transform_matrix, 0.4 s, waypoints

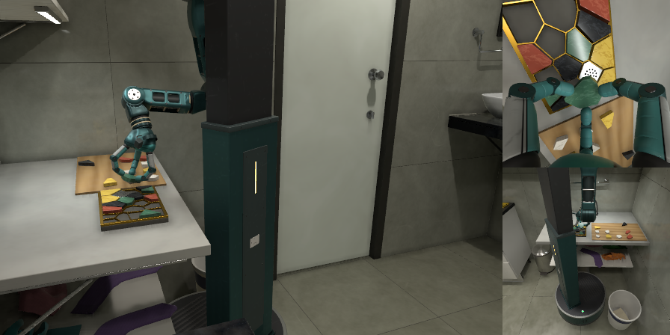R 140 223 72, 12 34 -93, 94 26 22, 41, tips 0 -29 138, 25 14 136, -24 14 137. Base. Camera -887 925 470, 59 -75 -29, -78 -62 1
matrix: -0.319 0.940 0.120 0.140 0.902 0.263 0.341 0.223 0.290 0.217 -0.932 0.072; gripper: 0.041; thumb: 0.000 -0.029 0.138; index: 0.025 0.014 0.136; middle: -0.024 0.014 0.137
base: 0.000 0.000 0.000

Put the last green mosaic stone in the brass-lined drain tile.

matrix: 0.118 0.993 0.004 0.076 0.990 -0.118 0.071 0.266 0.071 -0.004 -0.997 0.060; gripper: 0.026; thumb: 0.000 -0.020 0.133; index: 0.016 0.011 0.132; middle: -0.017 0.011 0.133
